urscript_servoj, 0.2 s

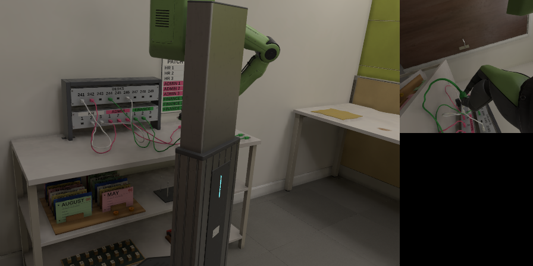R joints -63 51 105 39 -19, 202 -276 941, 73 12 -67, 23 88 41, 1, tips 13 36 123, 16 60 125, 6 45 62, -10 43 56. Torso joints 858. Base. Camera -685 992 1352, 50 -81 -30, -84 -54 7
servoj([-1.1003, 0.8852, 1.8314, 0.6857, -0.3259])
rq_move(251)
set_thumb([0.013, 0.036, 0.123])
set_index([0.016, 0.060, 0.125])
set_middle([0.006, 0.045, 0.062])
set_ring([-0.010, 0.043, 0.056])
set_torso([0.858])
set_base([0.000, 0.000, 0.0000])

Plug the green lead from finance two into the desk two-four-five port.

servoj([-1.0925, 0.9345, 1.8549, 0.6863, -0.3905])
rq_move(255)
set_thumb([0.017, 0.068, 0.108])
set_index([0.023, 0.027, 0.107])
set_base([0.000, 0.000, -0.0003])
